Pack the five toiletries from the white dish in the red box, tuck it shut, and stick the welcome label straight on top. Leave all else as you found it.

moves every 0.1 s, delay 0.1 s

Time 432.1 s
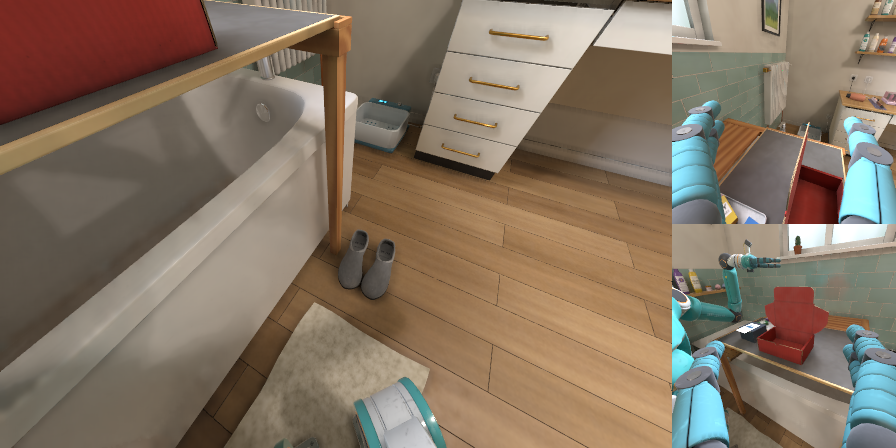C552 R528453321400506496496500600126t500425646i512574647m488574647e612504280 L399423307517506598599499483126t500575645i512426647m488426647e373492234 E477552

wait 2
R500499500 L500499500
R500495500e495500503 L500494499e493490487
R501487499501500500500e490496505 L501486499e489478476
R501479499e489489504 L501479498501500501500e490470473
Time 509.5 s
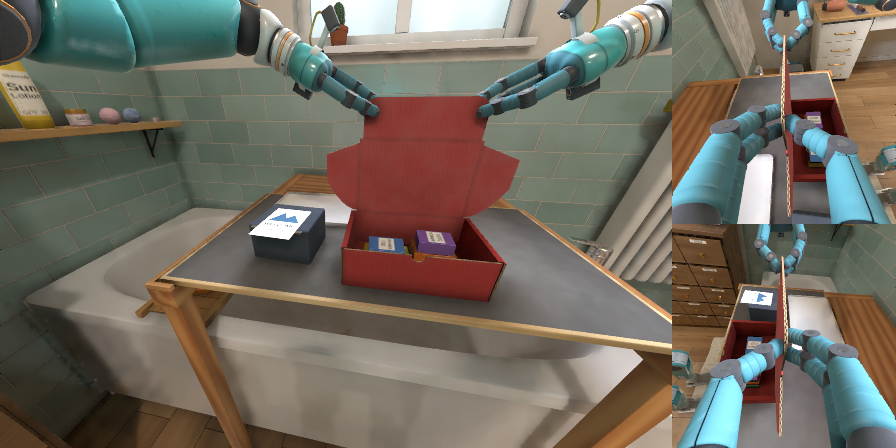C527 R554500351416549524518482597000t500493645i512509646m488506646e599497266 L512499358587549492481518403000t500508645i512491646m488494646e434484293 E504527

R497505493514500497500t500517491 L498504493514500497500
R497506492516499496500 L498505492516500497500i500515493e473525491
R497507491517499496500 L498506492517500497500
R496509491517499496500 L498507491517500497500
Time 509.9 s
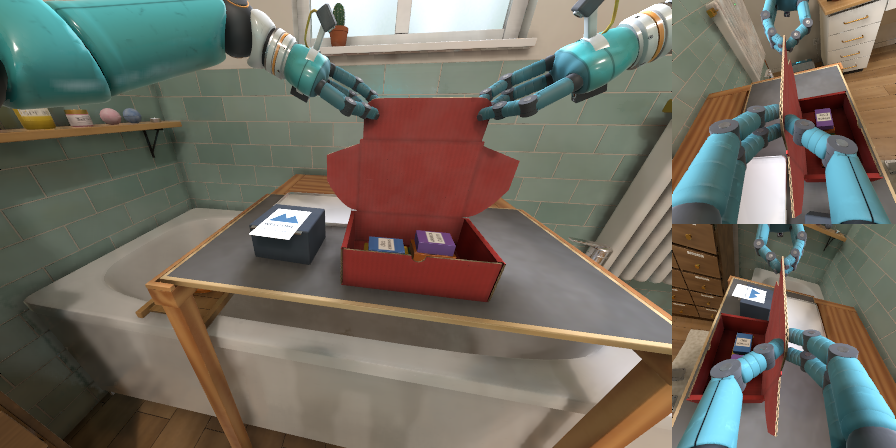C527 R554500348418546535517461591000t500493644i512509647m488506646e603505258 L511500355589546503482539410000t500507645i512491646m488494646e424494290 E504527

R496510491517499496500 L497508491518500497500
R496512491518499496500 L497510491518500497500
R496513492518500496500 L497511492518500497500
R496514493517500496500 L498512493518500497500
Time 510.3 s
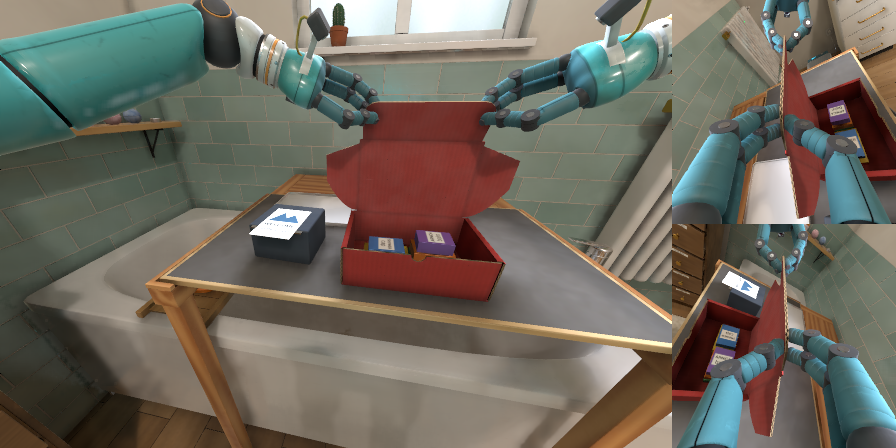C527 R553502344420539547514437577000t500494644i512509646m488507646e604515249 L511502351591539514485562423000t500506645i512491646m488493646e416505284 E504527

R496514494517499496500 L498511494518500497500
R496515495518499496500t500516492m500485493 L497512495518500497500
R496515495518499496500 L497512496518500497500t500483491i500513494m500516493
R496516496517499496500 L498513497518500497500
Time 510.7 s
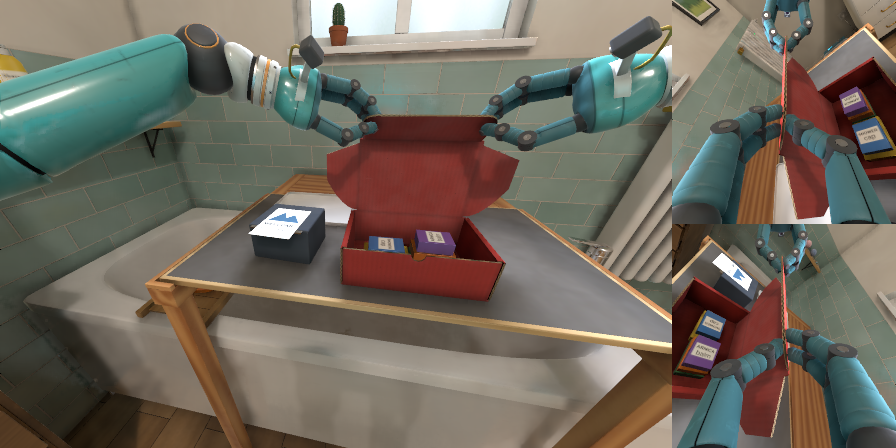C527 R553505341422528556511418556000t500494644i512508646m488509646e602524240 L510505348593529523489582443000t500507645i512493646m488492646e413514277 E504527

R496516497517499496500 L498514498518499497500
R496517499517499497500m500482493 L498515499517499497500
R496518500517499497500 L498515500517500497500
R496519501517499496500 L498516501518500497500i500511495m500519492
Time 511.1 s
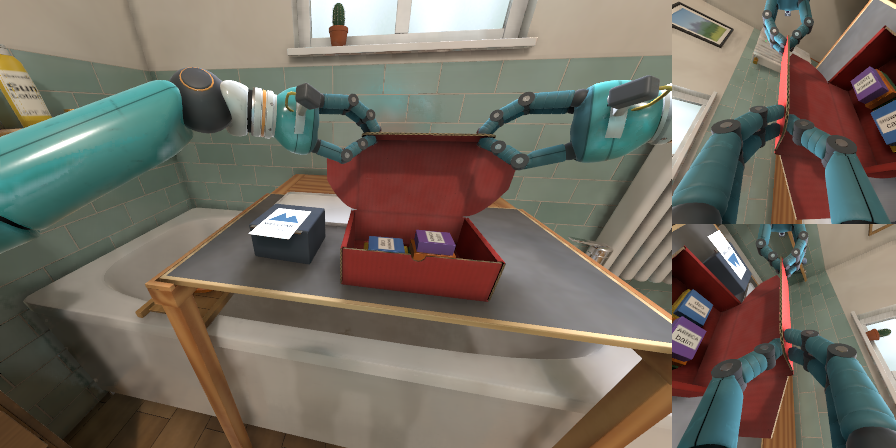C527 R553510340423516562507406532000t500494645i512507646m488510646e597532234 L510510347594516530494594468000t500507645i512494646m488491647e414523270 E504527

R497519502517499496500 L498517503518500497500
R497520504517499497500i500488494m500483492 L499518505517500497500
R497520505516499497500 L499519505516500497500i500509495m500518492
R497516504509499498500 L499514504509500498500
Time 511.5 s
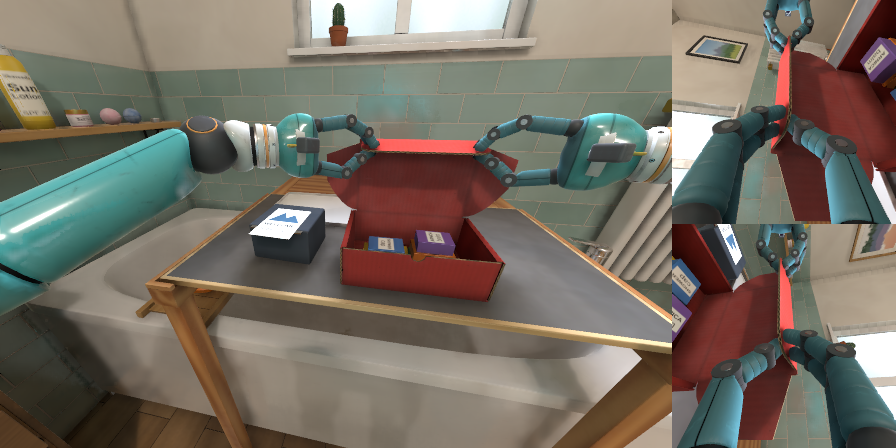C527 R553515341424502565502400505000t500494645i512506646m488512647e589537231 L510515347595502533499600495000t500507645i512495645m488489647e421531264 E504527

L499509503502500500500
R497507502499500499500 L498506502i500508497
hold
R497507501
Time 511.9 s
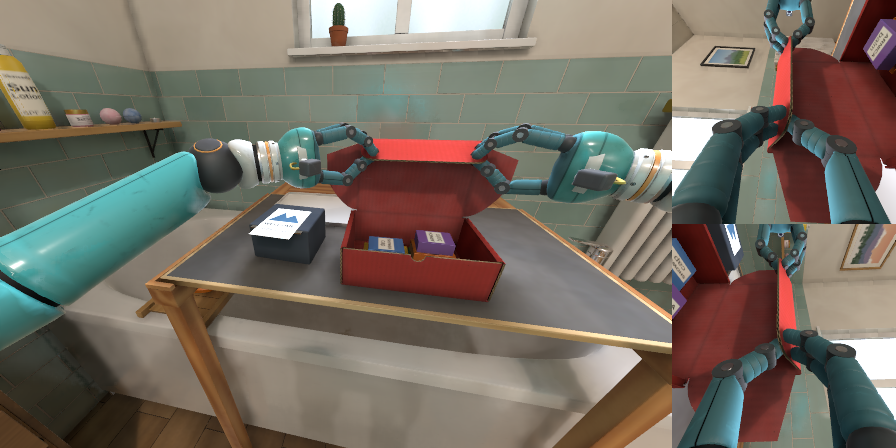C527 R553517341425498566500400498000t500494645i512506646m488513646e588538231 L510516348594499533501600502000t500507645i512495645m488488647e422532263 E504527

R500501501500500500500 L500501501500500500500
hold
Ri500488495m500477491 Li500508496m500523490
hold
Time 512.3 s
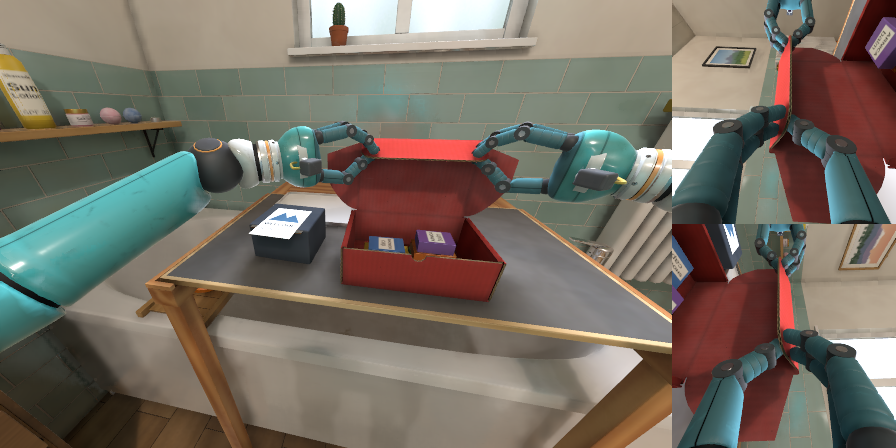C527 R553516341425497566501400497000t500494645i512506646m488512646e588538231 L511515348594498533501600503000t500507645i512495646m488489647e422532263 E504527

R500501501500500500500 L500501501500500500500
R500501501 L500501501
hold
hold
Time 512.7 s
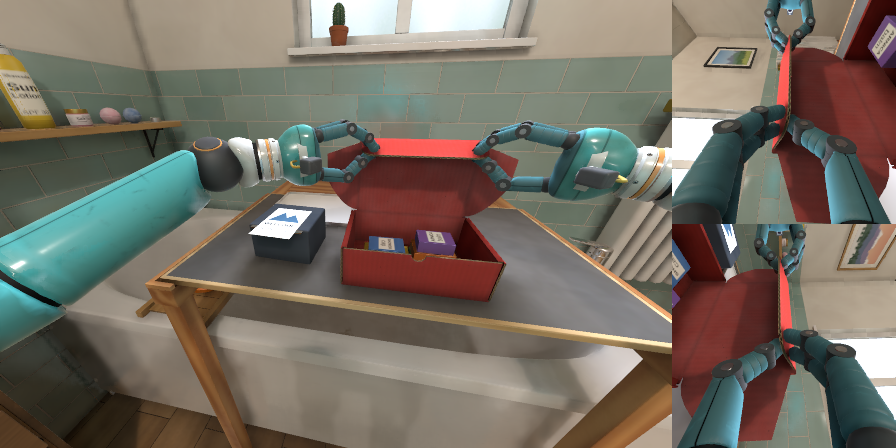C527 R553515341425496566501400496000t500494645i512507646m488511647e588538231 L511514348594497533502600504000t500507645i512494646m488490647e422532263 E504527

hold
R500505501t500512494i500491496m500484494 Lt500487493i500506497m500516493
R498508501497499499500t500504498i500497499m500495498 L499507501497500501500t500495498i500502499m500506498
R497511501495498499500t500499500i500501500m500501500 L498510501496501502500t500501500i500499500m500499500
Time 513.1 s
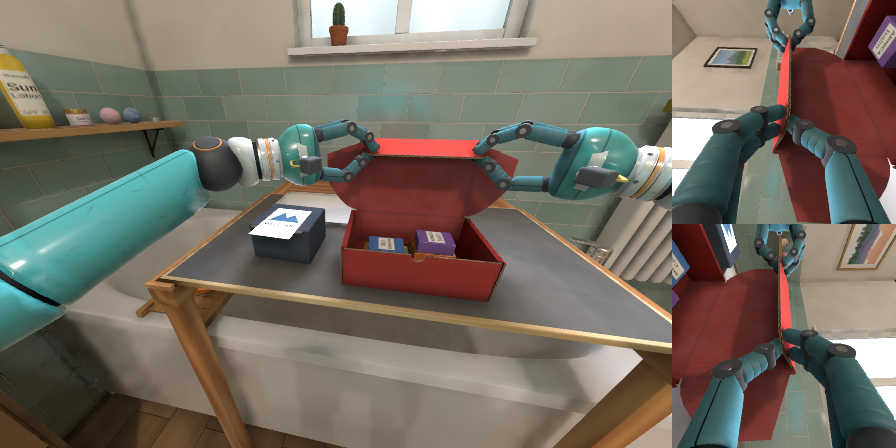C527 R553516341425497566501400497000t500494645i512507646m488512647e588538231 L510515348594498533501600503000t500507645i512494646m488489647e422532263 E504527

R497510501t500498500i500502500m500501500 Lt500502500i500498500m500499500
Rt500497500i500503500m500501500 Lt500503499i500496500m500499499
Rt500496500i500504500m500501499 L499503501t500504499i500495500m500498499
R498503500499500499500t500486500i500513500m500508499 L499502501499500500500t500513500i500487501m500491499
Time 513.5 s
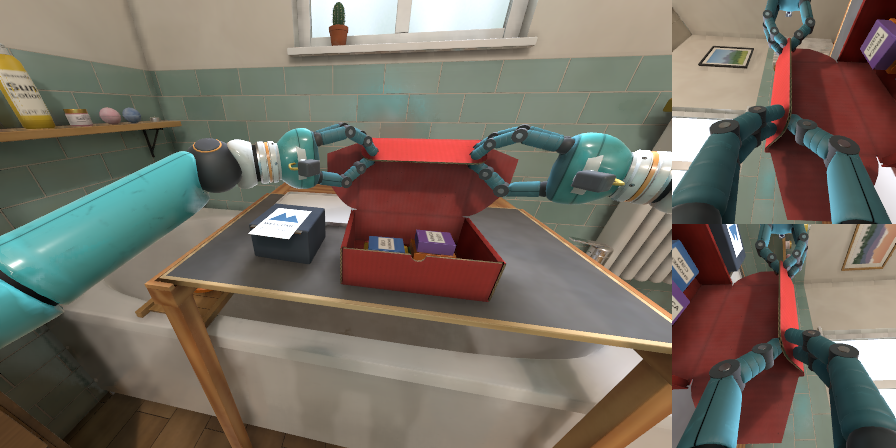C527 R552517341424499565500400499006t500490645i512510646m488517648e588538231 L510517348595500532500600501006t500511645i512491646m488484648e422531263 E504527

R499502500t500485500i500514500m500512498 Lt500514500i500486501m500488498
Ri500513500m500511498 Li500488501m500488498
Ri500509500m500508498 Lt500506500m500491498
R500501501i500505500m500502500 Li500497500m500499500
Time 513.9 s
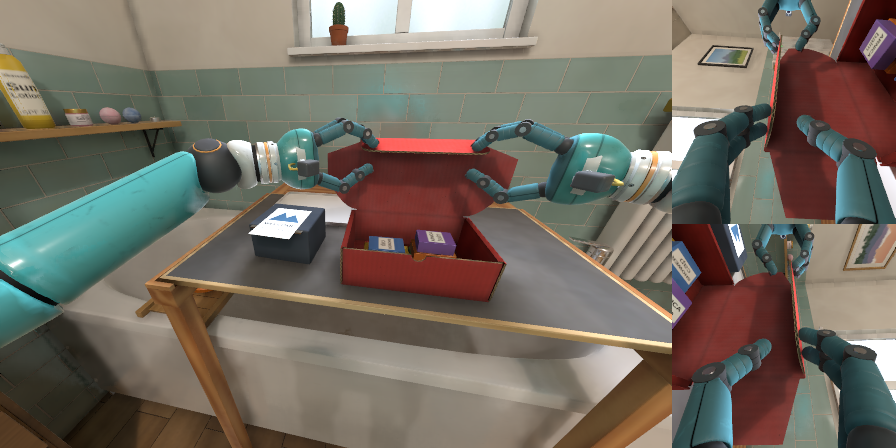C527 R552518341424500565500400500034t500476645i512526647m488529646e588538231 L510517348595500532500600500033t500524645i512477647m488472646e422531263 E504527

Rt500499500m500497501 Li500499500m500504501
Rm500494501
Ri500498500
Ri500497500m500494500 Lm500503500
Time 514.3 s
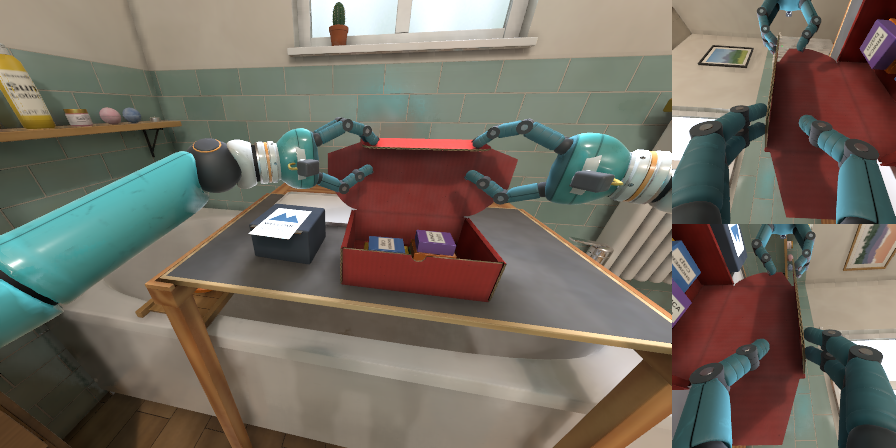C527 R552518341424500565500400500036t500475645i512528647m488528647e588538231 L510517348595500532500600500034t500525645i512475647m488473647e421531263 E504527

Ri500496500m500493500 Lm500504500
hold
Rm500493499 L501501500
R501501500499500500500m500493499 L500500500499500500500m500504499
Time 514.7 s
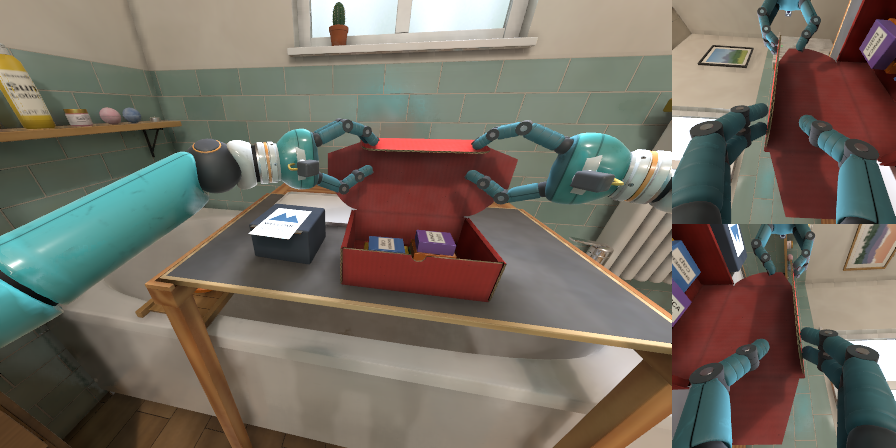C527 R552518341424500565500400500033t500475645i512525647m488526647e588538231 L510517348595500532500600500033t500525645i512475647m488475647e422531263 E504527

R506497498493500501500 L493496500494500501500
R512492495487500502500m500493498 L485491501488500503500
R517490494485501503500 L481490502485500503500
R520492495484502503500 L480491502483500502500m500501500
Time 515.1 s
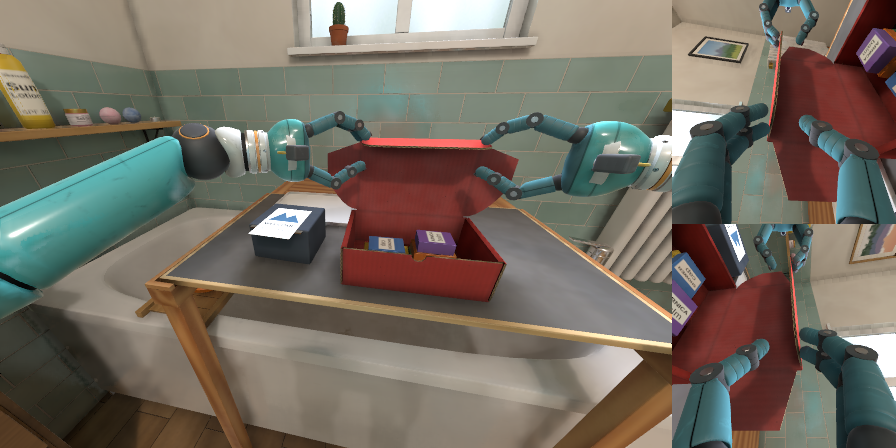C527 R557515339424508565503401515031t500475645i512525647m488522646e595534230 L504514348594508532497599485031t500525645i512475647m488478646e415528265 E504527

R521494496483502504500m500498499 L480494504483499502500m500499500
R522495498483502504500m500503501 L479495505483498503500m500498500
R522498499483502504500m500504501 L479498507483497503500
R522499499484503504500m500504501 L479500508483497502500
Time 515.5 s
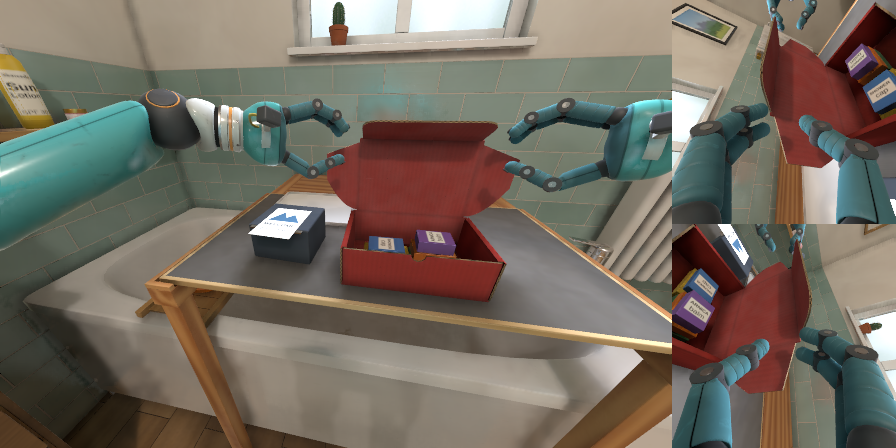C527 R567513338425520563509409539031t500475645i512524647m488522646e604528231 L495512350593520531494592460032t500525645i512475647m488477646e406521268 E504527

R522501499484504504500 L479502508483497502500
R522502500483504504500 L480502508484497502500
R521503501483504504500 L482504508484496502500
R519505502484504503500 L483505508483496502500
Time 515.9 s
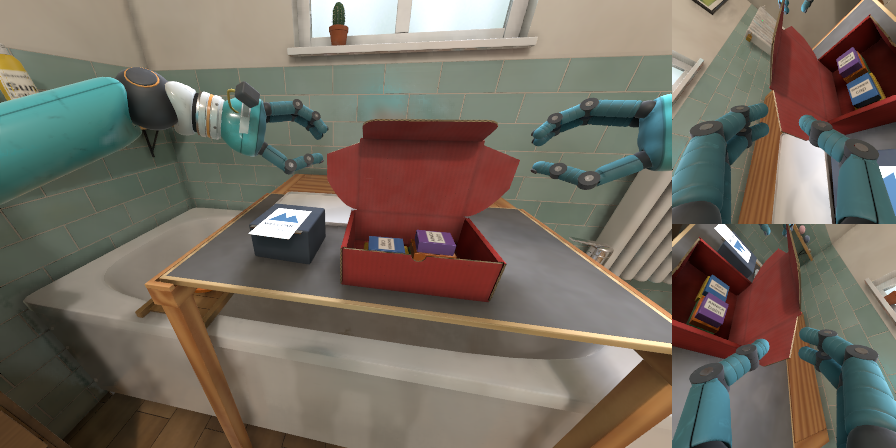C527 R576514338427531561518422560032t500475645i512524647m488524647e610522232 L486513354590530530494578438032t500525645i512475647m488476646e402515271 E504527

R518506503484505503500 L484505509483496502500
R516506503484505504500 L486507509484496502500
R514507504484505504500 L489508509484496502500
R512508505484505504500 L491508509483495502500
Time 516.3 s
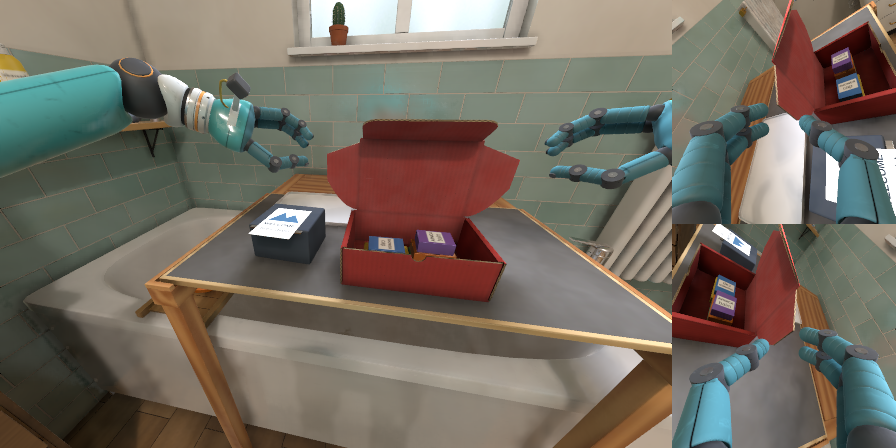C527 R583517339429541557527440576032t500475645i512524647m488524647e613516235 L480516358587540527497560420032t500525645i512475647m488476646e401509275 E504527

R511509505484505504500 L493509509483495502500
R509510506484505504500 L495510509484496502500
R506510507484505504500 L498511508484496502500
R504511508484505504500 L500512508484495503500
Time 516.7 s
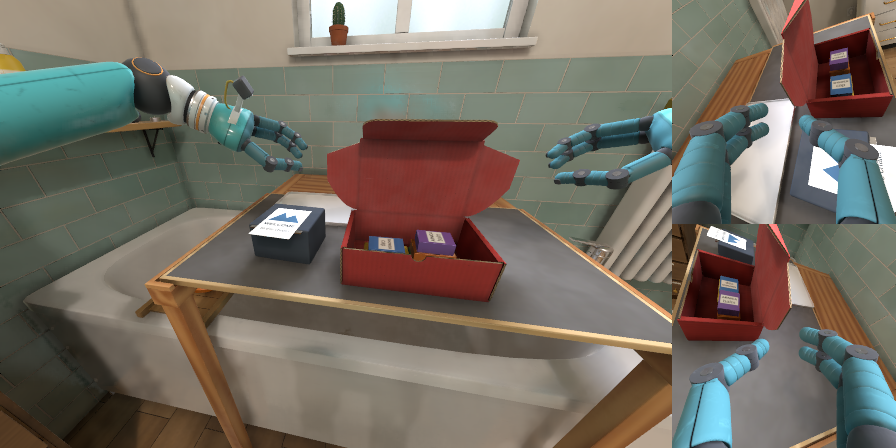C527 R587522342430550551535462586032t500475645i512524647m488524647e614511240 L478521362584549521501538408032t500525645i512475647m488476646e404504279 E504527

R502512509484505503500 L501513509484495503500
R501512509485504503500 L503512508485496502500
R500507506491503502500 L503507504490497501500
hold
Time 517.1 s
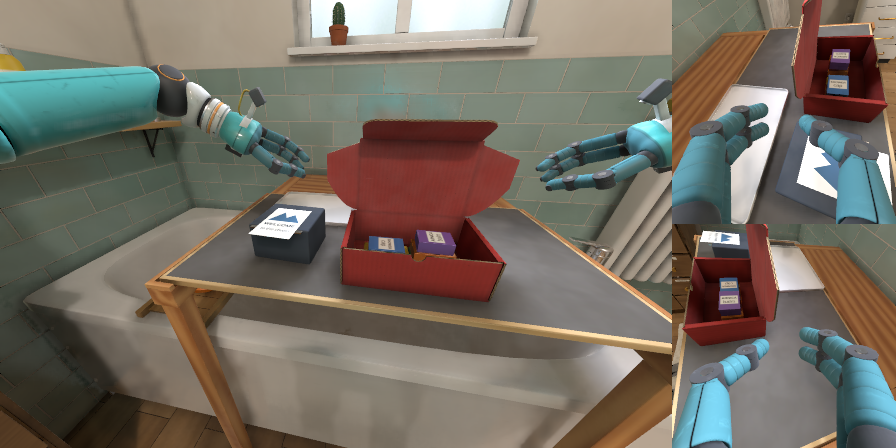C527 R587526345430556544542482589032t500475645i512524647m488524647e612507246 L478525364582556515506518402032t500525645i512475647m488476646e410500283 E504527

L500500500
R500500499
R499501500t500504500i500496500m500496500 L501501500t500496500i500505499m500503500
R495500501t500505500i500495500m500495500 L506501499m500504500
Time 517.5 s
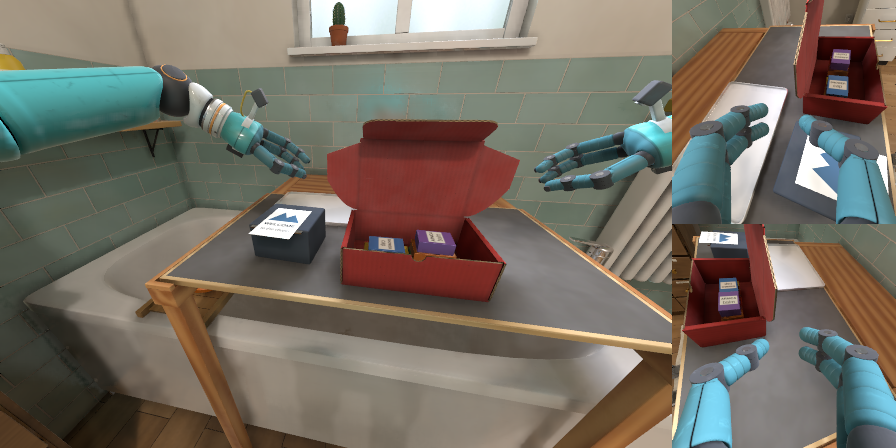C527 R587526345430556545542482589031t500476645i512524647m488523647e612507246 L478526365581556516506518402031t500525645i512476647m488477646e410500284 E504527

R490500502i500495500m500495500 L511500497t500495500i500505500
R485500503t500505500i500495500m500495500 L516500495501500500500t500495500i500504500m500504500e501502500
R482500504501499501500t500505500i500495500m500495500 L519501495t500496500i500504500m500504500e501502500
R481500504i500495500m500495500 L520500495t500496500i500505500m500504500
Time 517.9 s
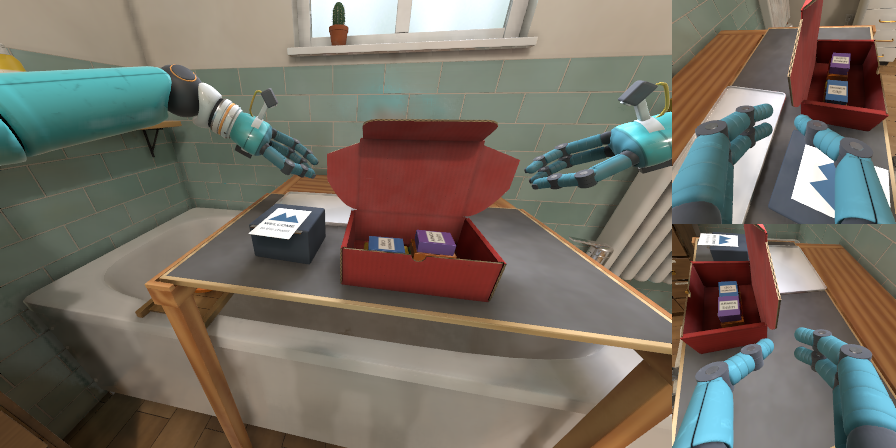C527 R581526346430556544541481589018t500482645i512518647m488517647e610509247 L485526363581556516506519402020t500519645i512482646m488481646e411501284 E504527

R481500504500500500500t500505500i500495500m500495500 L520500496t500496500i500504500m500504500
R483499503t500504500i500495500m500495500 L517499497t500496500i500504500m500504500
R486501502t500504500i500495500m500495500 L514500497500500499500t500496500i500505500m500504500
R489501502t500505500i500495500m500495500 L511500497t500496500m500504500
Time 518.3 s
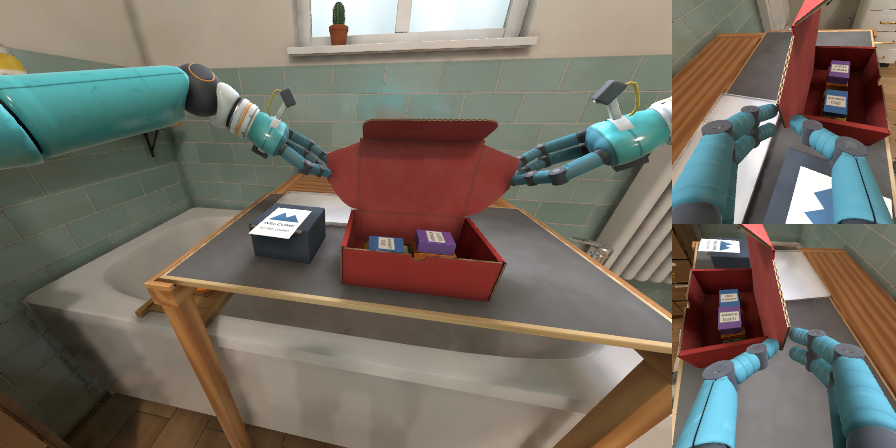C527 R574526347430556544541481589008t500487645i512512647m488512647e608510248 L493525361582555516506519402011t500514645i512486646m488486646e413502284 E504527

R491500502i500495500m500495500 L508500498t500496500i500504500m500504500
Rt500504500i500495500m500495500 L504500500t500496500i500505500m500504500
R499500500500501500500t500505500i500494500m500495500 L502500499t500496500i500505500m500504500
R498500497499504501500t500504498i500496498m500496498 L501500496498496500500t500496500i500505500m500504500
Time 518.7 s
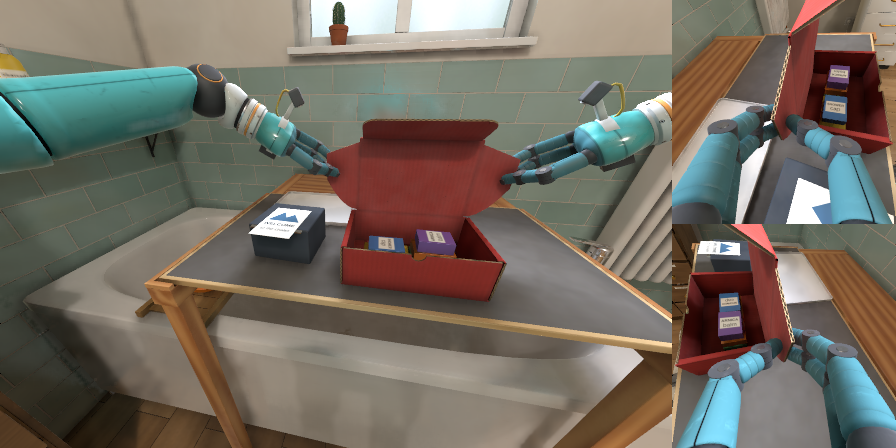C527 R571526348430556545542481589000t500490646i512508647m488508647e608511248 L495525361582555516506519402002t500510645i512491647m488490646e414502284 E504527

R495501495497508502500t500510495i500493496m500492496 L501500494496492500500t500500501i500500499m500504500
R494501493495511502500t500514492i500489494m500488493 L502501491495489500500t500498499i500503499m500502499
R493501491494513503500i500490495m500488494 L503500490494487499500t500492496i500507497m500506497
R491501490494515504500i500490496m500487494 L503500489493485498500t500487493i500511496m500510495
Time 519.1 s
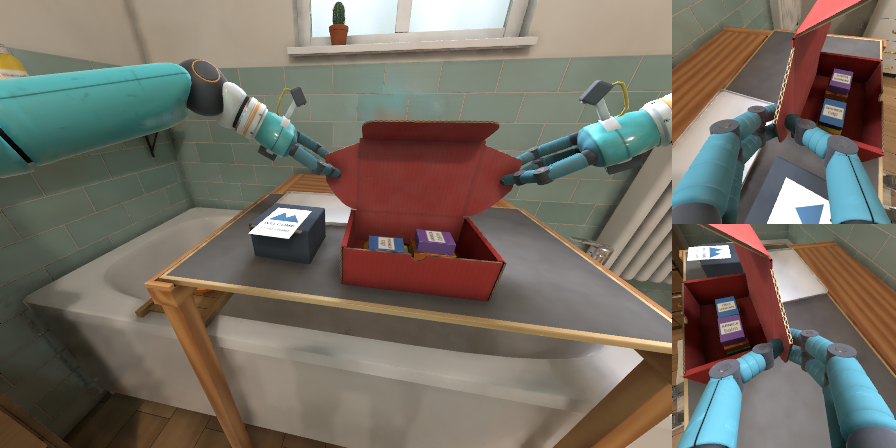C527 R570526345436556552556488582000t500493644i512507646m488508647e610514242 L495525358579556525522512403000t500508645i512492646m488490647e409505281 E504527

R491501490494516505500i500490496m500486494 L504500487493484497500t500486493i500511495m500512494
R490501490494516505500t500512494 L506500487493484497500t500488494m500513495
R488501491495517506500 L508500487493484496500m500513494
R487502492496517507500 L510500488493484495500
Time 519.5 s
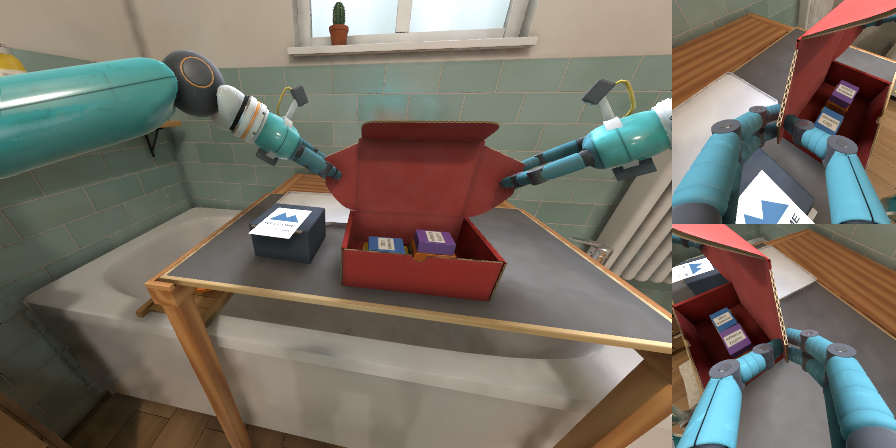C527 R567526341446557562575499566000t500493644i512507646m488508646e611518235 L496526353573557538546501411000t500507644i512493646m488491646e403508277 E504527

R487502493496516507500 L511500489494484494500m500512495
R486503495497516508500 L511500490495484494500
R486503496498517508500 L511501491495484493500
R486504496499517508500 L512501491496484493500e511519491
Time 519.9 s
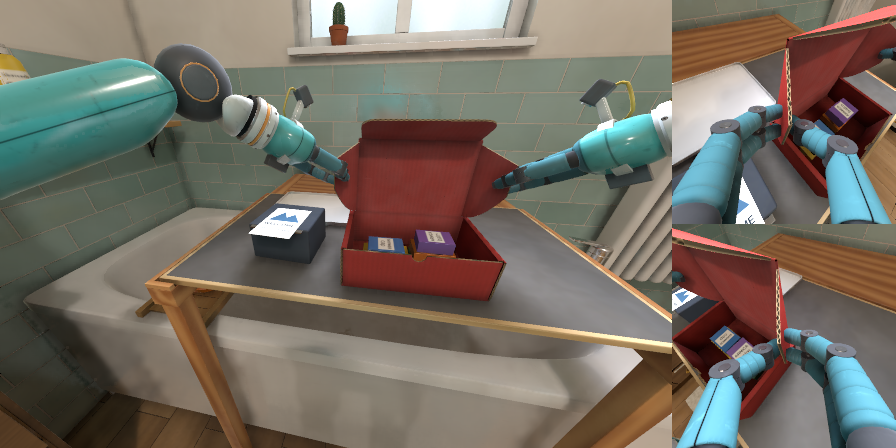C527 R563526338456554572588511546000t500492645i512506646m488507646e608524230 L500526349567554551566489425000t500507645i512492646m488492645e405514273 E504527

R486505497500516508500 L512502492497484493500i500512495m500510496
R486506497501516508500t500514493m500489496 L512503491499484492500
R486508496503516508500 L510505490500485491500
R488511493505513507500 L508508489503487492500
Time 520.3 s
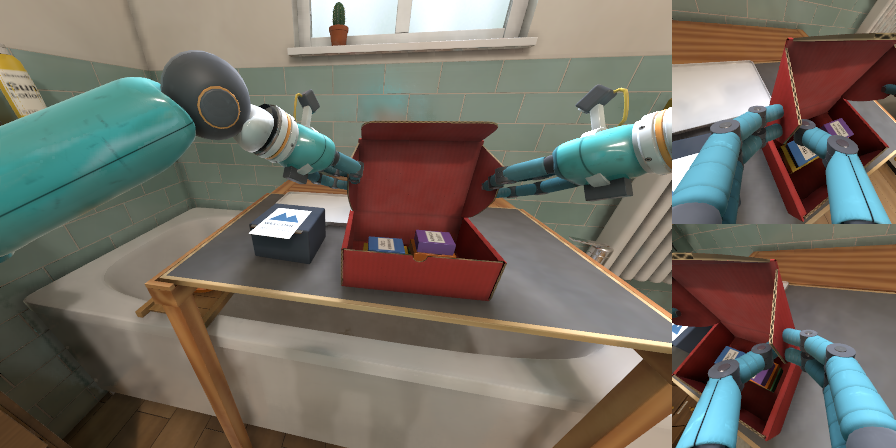C527 R558526336469547582595520524000t500491645i512506646m488507646e599534226 L503526345559547565580479443000t500508645i512493646m488492645e412525267 E504527

R490514491507510506500 L506511488505490493500t500485493i500510496m500509497
R493516491508506504500i500493497 L504513487506495494500
R495518490508502502500 L502515488506498495500
R497520491508500501500 L501518489507500496500e497515474
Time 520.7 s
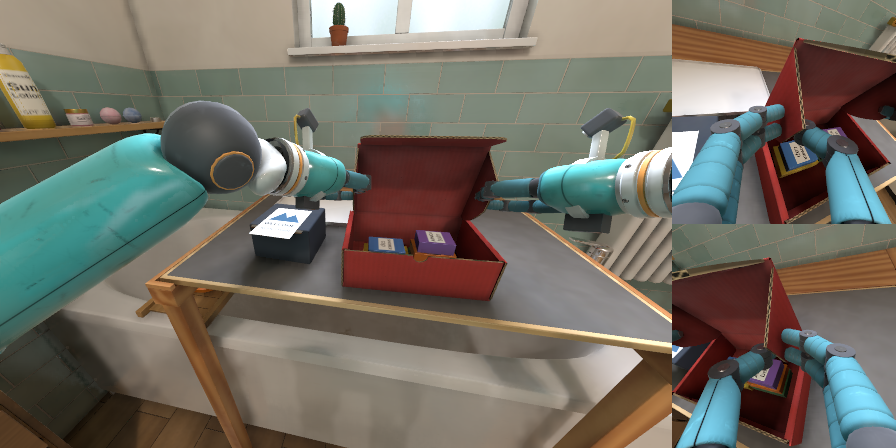C527 R555530332475535590596524517000t500490645i512505645m488507646e590542214 L504530340556535575583476450000t500509646i512493645m488491646e415536254 E504527

R497522492507499501500 L501520490507501496500t500485492i500509497m500512495
R497524493507499501500 L500522491507502497500
R497524494507499500500 L500522492507502497500
R498517497504499500500 L501516496
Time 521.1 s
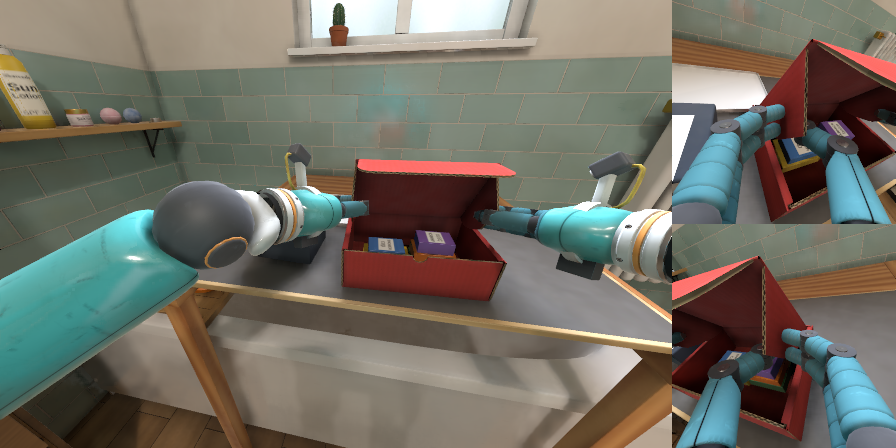C527 R554538328475523594596521521000t500490645i512506645m488508647e586545202 L503537336558523578582479446000t500509646i512493646m488490647e414542243 E504527

Rt500516492i500494498m500487494
hold
L502504501
Rt500512494i500495499m500490496 Li500508498m500514494
Rt500504499i500498500m500497499
R499504502t500499500i500501500m500501500
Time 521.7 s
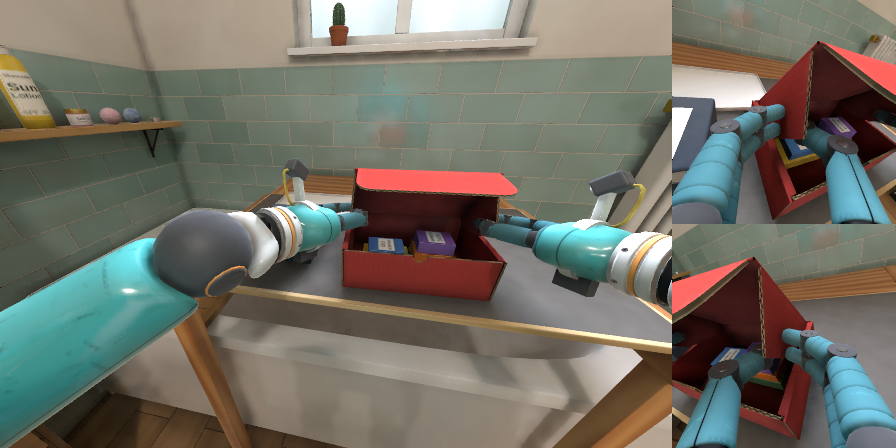C527 R554539327475521594595521521000t500490645i512506645m488508647e586545201 L503538335558521579581479446000t500509646i512493646m488489647e415543241 E504527

Rt500498500i500502500m500502500
Rt500497499i500504500m500503500
Rt500496499i500505500m500504500
Rt500488500i500515501m500514500
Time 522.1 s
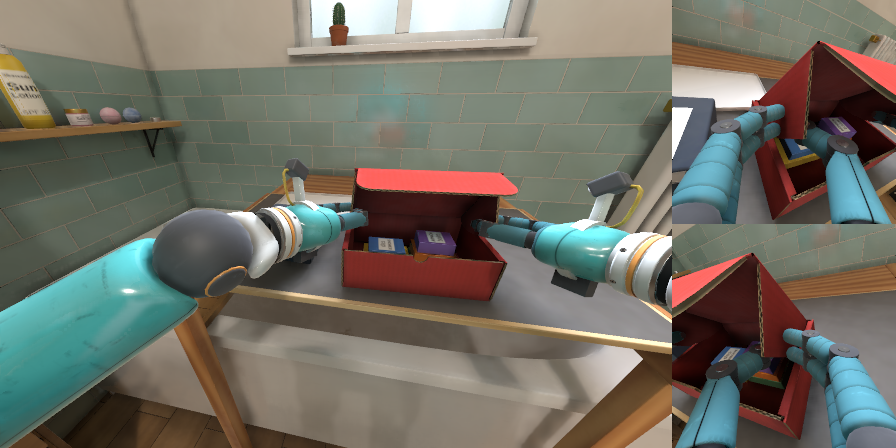C527 R554539328474522594595522521005t500487645i512508645m488511647e587545201 L503538335558521579581479446000t500509646i512493646m488489647e415543241 E504527

Rt500481500i500526501m500524499
Rt500477500i500527501m500531497 L502504501
Rt500483500i500518501m500522499
R501500500m500509500
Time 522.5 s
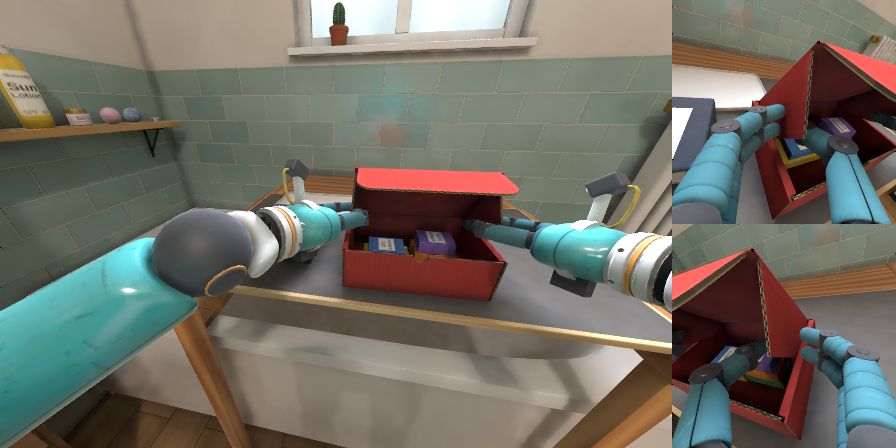C527 R554540328474522594595522521050t500467645i512533646m488535646e587545202 L503538335558521579581479446000t500509646i512493646m488489647e415543241 E504527

Rm500499501
Li500507498
hold
R500500498500499500500
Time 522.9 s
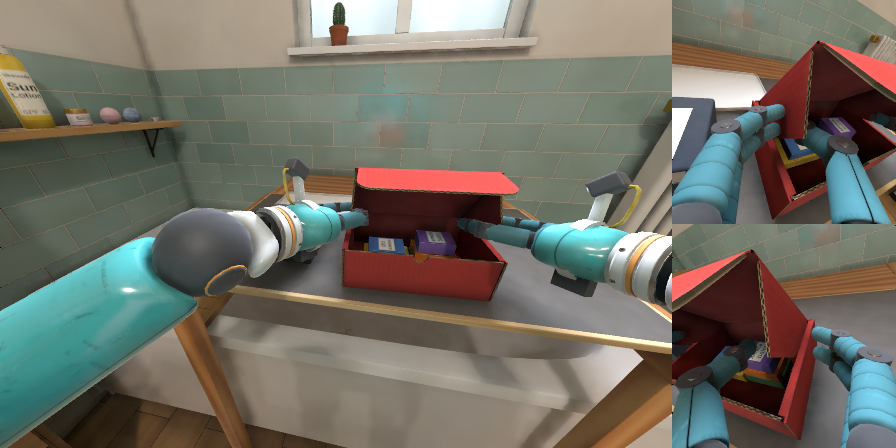C527 R554539328474522594595522521060t500461645i512537647m488539646e587545201 L503538335558521579581479446000t500509646i512493646m488489647e415543241 E504527

R500498488497496498500
R501496479494493496500e532484493
R505494481491490494500e543475501
R508492487489489492500e546469512
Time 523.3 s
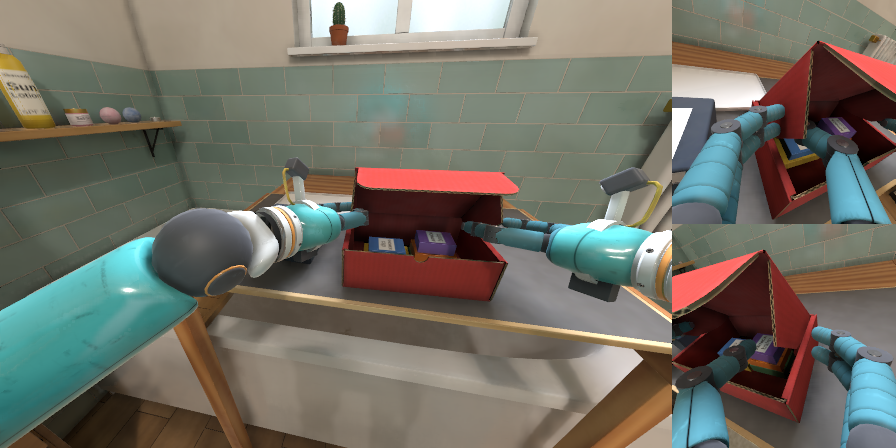C527 R554538321468529590594519527059t500461645i512537647m488538646e599538200 L504538335558521579581479446000t500509646i512493646m488489647e415543241 E504527

R510490493488489491500
R512491497487489491500
R514489500487489492500 Lt500484491i500506498m500515493
R515489501487489492500
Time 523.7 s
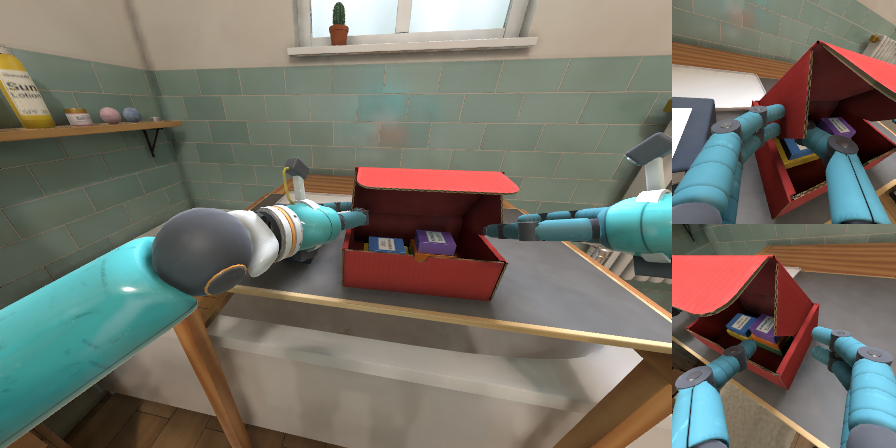C527 R559535318459549577591513540059t500461645i512537647m488538646e617522209 L504538335558521579581479446000t500509646i512493646m488490647e415543241 E504527

R517488502488489492500
R518486504488488492500
R518482505489488492500
R519476505490487492500
